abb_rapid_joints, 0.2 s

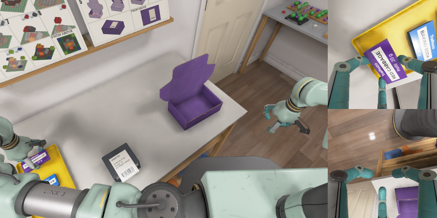R joints 97 60 -103 129 113 -96 19, 399 -267 954, 9 0 -100, 17 98 2, 44, tips 0 -30 132, 26 15 133, -26 15 132. L joints 81 84 -106 54 128 -81 29, 311 745 859, 0 0 -100, -78 -62 0, 64, tips 0 45 143, 32 -20 146, -32 -19 146. Torso joints 385. Base. Camera -3 224 1624, 59 -4 -80, -3 -100 2
T_ROB_R: MoveAbsJ [97.0,59.6,-103.1,129.3,112.6,-96.2,19.5], vmax, fine, tool0;
T_ROB_R: g_MoveTo 44.0;
T_ROB_R: Set_thumb [0.0,-29.9,132.4];
T_ROB_R: Set_index [26.1,15.1,133.0];
T_ROB_R: Set_middle [-25.9,15.1,132.4];
T_ROB_L: MoveAbsJ [80.6,84.4,-106.2,54.4,128.1,-81.3,28.9], vmax, fine, tool0;
T_ROB_L: g_MoveTo 64.3;
T_ROB_L: Set_thumb [0.0,45.0,143.0];
T_ROB_L: Set_index [32.4,-19.8,145.7];
T_ROB_L: Set_middle [-32.2,-19.4,145.9];
Set_torso [385.3];
Set_base [0.0,0.0,0.0];

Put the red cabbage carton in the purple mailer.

T_ROB_R: MoveAbsJ [96.9,59.6,-103.1,129.3,112.5,-96.2,19.4], vmax, fine, tool0;
T_ROB_R: g_MoveTo 44.2;
T_ROB_R: Set_thumb [0.0,-29.8,132.4];
T_ROB_R: Set_index [26.9,15.1,132.4];
T_ROB_R: Set_middle [-26.6,14.7,132.4];
T_ROB_L: MoveAbsJ [88.7,89.2,-100.6,67.0,123.1,-94.4,44.1], vmax, fine, tool0;
T_ROB_L: g_MoveTo 49.5;
T_ROB_L: Set_thumb [0.0,25.9,137.9];
T_ROB_L: Set_index [29.2,-7.2,143.6];
T_ROB_L: Set_middle [-29.1,-6.9,143.8];
